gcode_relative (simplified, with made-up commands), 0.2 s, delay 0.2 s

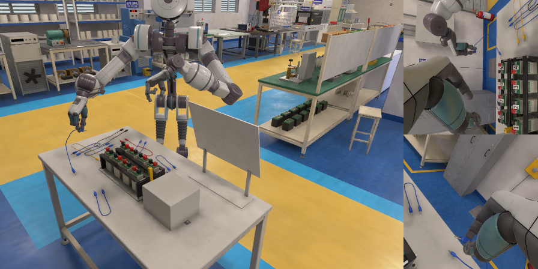R 763 -392 267, 3 -2 -100, 95 -30 4, 0, tips 20 43 153, 24 70 155, 8 55 79. L 639 -6 407, 70 9 -70, -14 99 -1, 17, tips 21 -31 154, 23 -84 155, 8 -54 93. Base. Camera 2112 278 920, -90 -1 -44, -3 100 3

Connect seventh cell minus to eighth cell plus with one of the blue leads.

T1 G91 G1 X0.6 Y7.4 Z45.3 A0.0 B-0.1 C7.0 S0.0
T1 M100 (thumb) 1.2 -0.3 0.1
T2 G91 G1 X3.8 Y-45.0 Z3.5 A0.4 B-0.7 C-1.3 S16.9
